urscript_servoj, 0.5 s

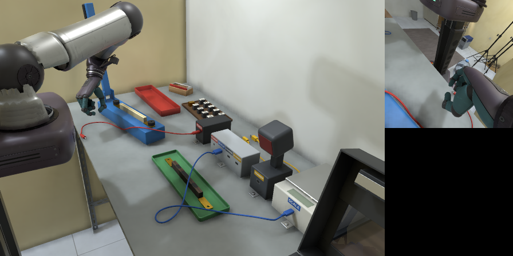R joints -32 80 58 71 137 -95 66, 273 381 95, 16 -27 -95, -85 -52 0, 7, tips 17 31 107, 18 63 108, 7 43 74, -10 40 66, -21 39 59. Torso joints 770. Base. Camera 127 -726 583, 38 80 -46, 90 -43 0
servoj([-0.5668, 1.3910, 1.0056, 1.2464, 2.3994, -1.6634, 1.1472])
rq_move(236)
set_thumb([0.017, 0.031, 0.107])
set_index([0.018, 0.063, 0.108])
set_middle([0.007, 0.043, 0.074])
set_ring([-0.010, 0.040, 0.066])
set_little([-0.021, 0.039, 0.059])
set_torso([0.770])
set_base([0.000, 0.000, 0.0000])

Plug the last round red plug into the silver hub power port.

servoj([-0.6697, 1.4994, 1.0070, 1.1655, 2.4623, -1.5108, 1.3511])
rq_move(235)
set_thumb([0.017, 0.030, 0.106])
set_index([0.018, 0.064, 0.108])
set_ring([-0.010, 0.040, 0.065])
set_base([0.000, 0.000, -0.0004])
